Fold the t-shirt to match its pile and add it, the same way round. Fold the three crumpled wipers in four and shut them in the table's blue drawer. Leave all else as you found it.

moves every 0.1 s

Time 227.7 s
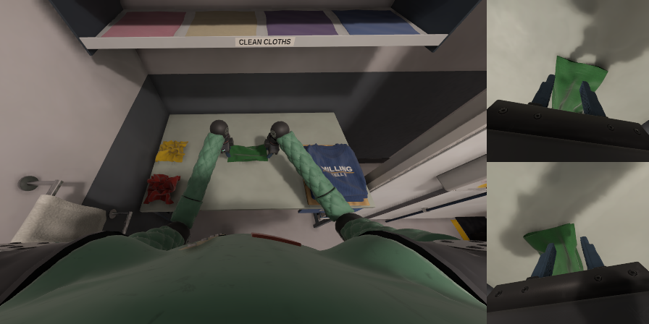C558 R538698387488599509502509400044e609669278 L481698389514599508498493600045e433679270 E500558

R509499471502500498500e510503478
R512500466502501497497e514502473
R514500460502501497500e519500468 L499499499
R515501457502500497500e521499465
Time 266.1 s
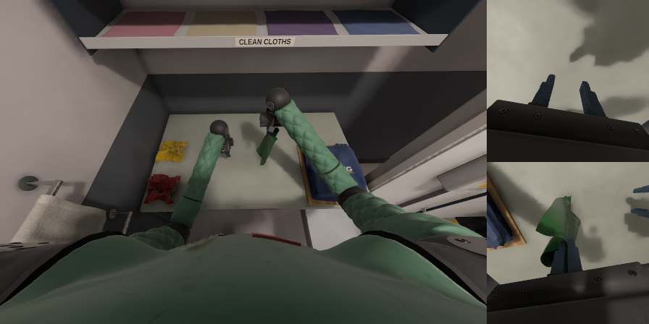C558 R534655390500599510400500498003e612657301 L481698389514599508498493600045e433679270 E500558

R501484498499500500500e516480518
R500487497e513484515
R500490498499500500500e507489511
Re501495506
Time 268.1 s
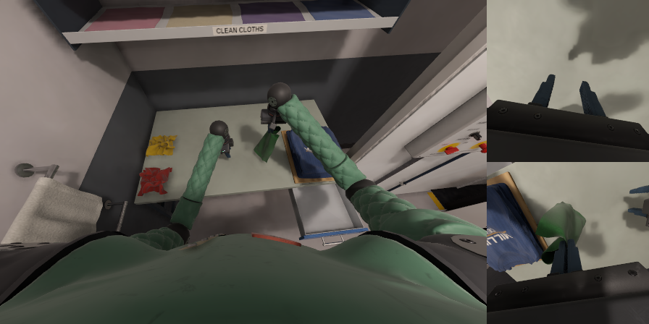C558 R534650389500600510400500498003e617650311 L480697389513599508498492600045e431679272 E500558

B457497475
B470497483
B485499492
hold
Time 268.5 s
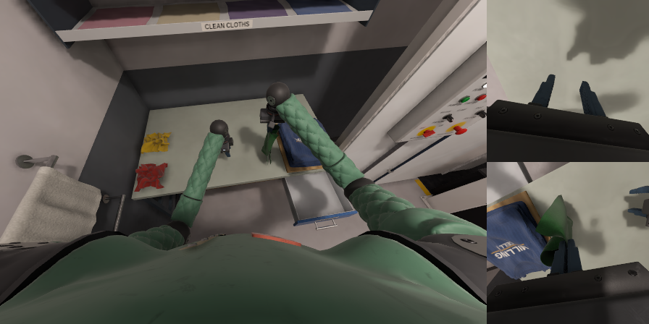C558 R534652392500600509400500498003e617650310 L480699391513599508498493600045e432679273 E500558

hold
hold
hold
hold
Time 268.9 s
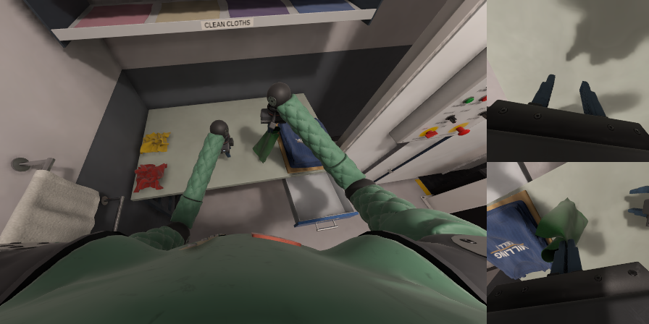C558 R535651389500600509400500498003e618650306 L481698388514599508498493600045e433679269 E500558

hold
hold
hold
hold
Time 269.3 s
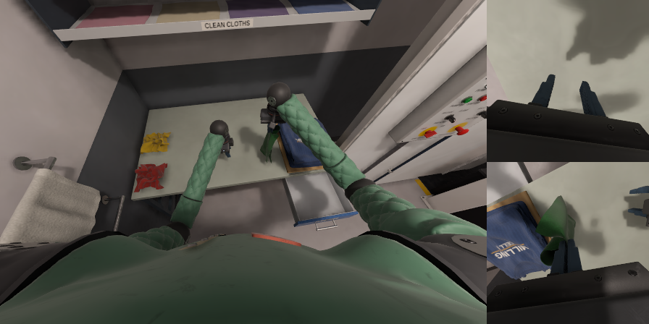C558 R534651389500600509400500498003e618650307 L480698389514599508498493600045e433679270 E500558

hold
hold
hold
hold
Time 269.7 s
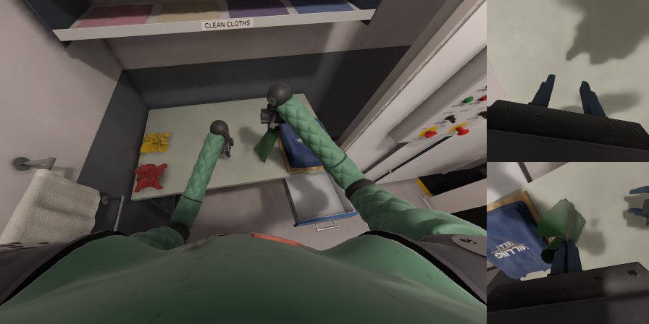C558 R534651389500600509400500498003e618650307 L481698389514599508498493600045e433679270 E500558

hold
hold
hold
hold
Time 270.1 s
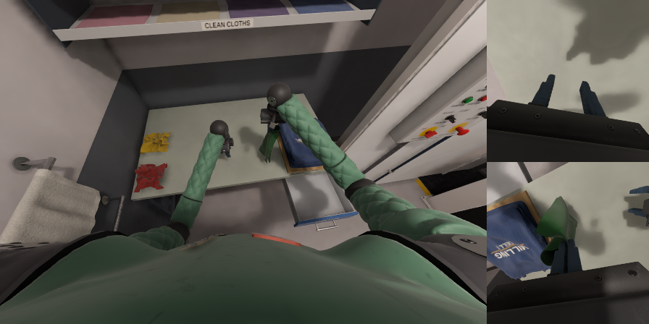C558 R534651389500600509400500498003e618650307 L480698389514599508498493600045e433679270 E500558

hold
R500498495e505496502
R502498490500499500500e512492501
R505498483e521488499
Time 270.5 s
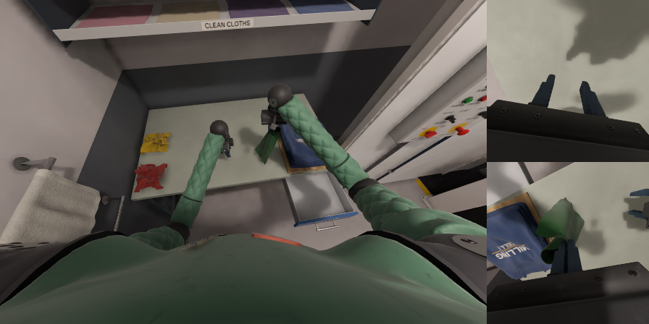C558 R535651387500600509400500497003e621649306 L481698389514599508498493600045e433679270 E500558

R507499477499498500500e528484498
R510499472e536478497
R510499468499498500500e541472497
R511499465e544469495
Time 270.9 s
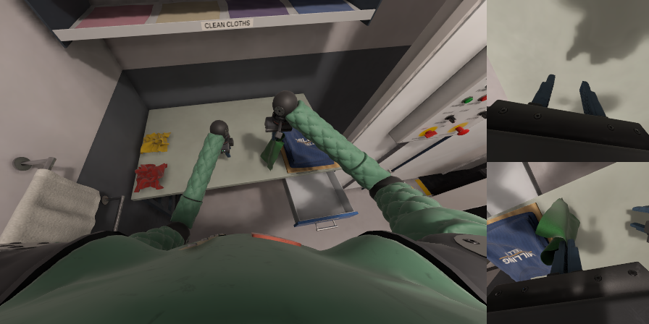C558 R539652375500600508400501494003e635640305 L480698389514599508498493600045e433679270 E500558

R513499463499498500500e544465494
R513499463e542463494
R513499464499498501500e538464493
R512499468499498501500e529475490
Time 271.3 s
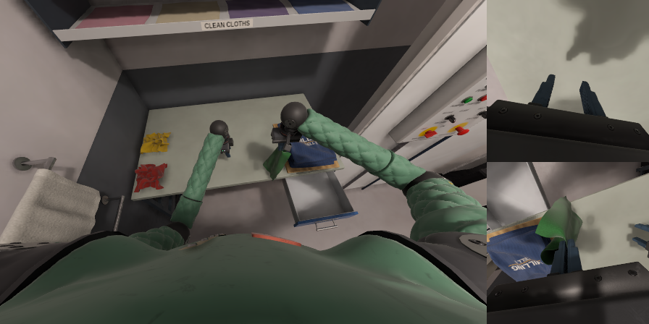C558 R545652361499600508400500492003e653625302 L480698389514599508498493600045e432679270 E500558

R512500472498498500500e520486487
R512500476
R515500480499498500500
R519500482499498500500
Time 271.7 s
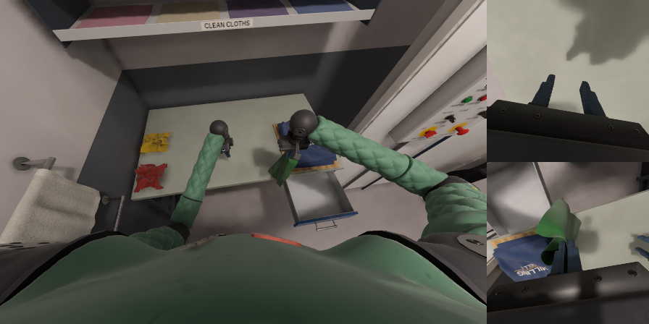C558 R552652352499600506401500489003e662620295 L480698389514599508498493600045e432679270 E500558

R523499483499498500500
R527500484499498499500
R530500487499498499500
R532500489
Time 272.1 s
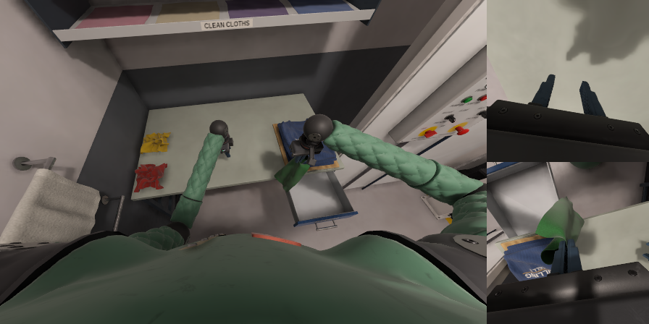C558 R563653347499600505401500487003e672612285 L480698389514599508498493600045e432679270 E500558

R532501490499499500500
R532501492499498500500
R531501494
R528501496499499499500
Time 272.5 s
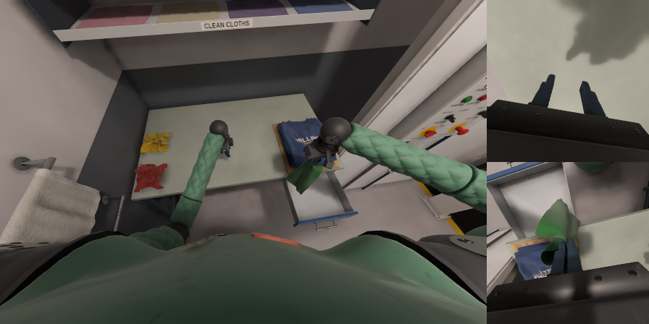C558 R575654344499600504401500485003e681601274 L480698390514599508498493600045e432679271 E500558

R526502498499499499500e512483483
R524503501e511487483
R523505502
R523509502
